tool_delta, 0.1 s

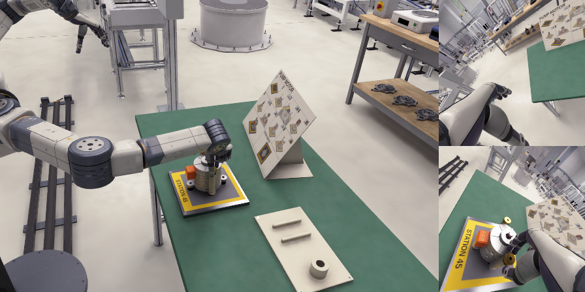R 10 719 930, 0 100 0, 14 -1 99, 32, tips 15 23 125, 24 70 126, 6 70 125, -10 41 66, -21 40 59. L -467 489 1369, 0 100 0, -71 0 -70, 96, tips 15 12 123, 21 -106 124, 4 -106 125, -13 -107 122, -28 -104 102. Camera 1714, 2 56 83, 100 -4 0

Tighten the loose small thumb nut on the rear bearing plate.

R500499500500500500487t500506500i500494500m500492500r500500500l500500499 L500500500
